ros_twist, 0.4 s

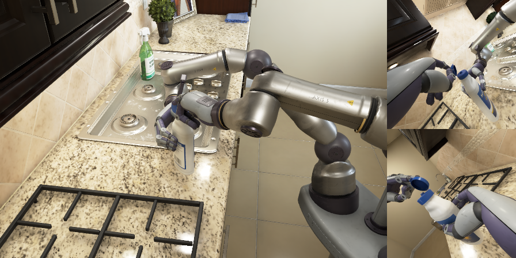R 506 -322 174, -21 96 -21, 98 21 -1, 39, tips 17 26 137, 25 82 138, 6 83 137, -15 82 134. L 519 -247 267, 19 -46 -87, -32 80 -50, 0, tips 36 -86 104, 29 -124 133, 5 -28 84, -11 -25 77. Camera 781 415 745, -32 -76 -57, -92 39 0

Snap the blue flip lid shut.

right_twist: {linear: {x: 0.000, y: 0.000, z: 0.000}, angular: {x: 0.00, y: 0.00, z: 0.00}}
right_gripper: {position: 0.025}
right_thumb: {thumb_x: 0.000, thumb_y: 0.000, thumb_z: 0.000}
right_index: {index_x: 0.000, index_y: 0.000, index_z: 0.000}
right_middle: {middle_x: 0.000, middle_y: 0.000, middle_z: 0.000}
right_ring: {ring_x: 0.000, ring_y: 0.000, ring_z: 0.000}
left_twist: {linear: {x: -0.074, y: -0.014, z: -0.039}, angular: {x: 0.00, y: 0.00, z: 0.00}}
left_gripper: {position: 0.000}
left_thumb: {thumb_x: 0.000, thumb_y: 0.000, thumb_z: 0.000}
left_index: {index_x: 0.000, index_y: 0.000, index_z: 0.000}
left_middle: {middle_x: 0.000, middle_y: 0.000, middle_z: 0.000}
left_ring: {ring_x: 0.000, ring_y: 0.000, ring_z: 0.000}
